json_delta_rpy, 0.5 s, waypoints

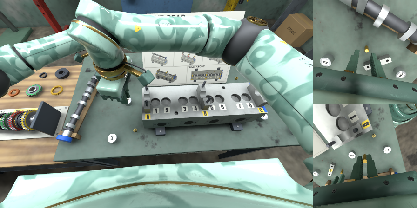R 361 82 183, 0 1 -100, -97 23 0, 11. L 558 180 64, -1 0 -100, 100 1 -1, 28. Base. Head -3 61. Camera 146 -4 520, 48 -3 -87, -6 -100 0

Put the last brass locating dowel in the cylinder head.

{"right": {"position": {"x": 23.9, "y": -101.6, "z": 60.0}, "rotation": {"roll": -0.3, "pitch": 0.1, "yaw": 3.7}, "grip": 0.00}, "left": {"position": {"x": 1.9, "y": -2.1, "z": -2.0}, "rotation": {"roll": -0.1, "pitch": -0.6, "yaw": 0.0}}, "base": {"forward": 0.1, "left": 0.4, "turn_left": 0.0}}
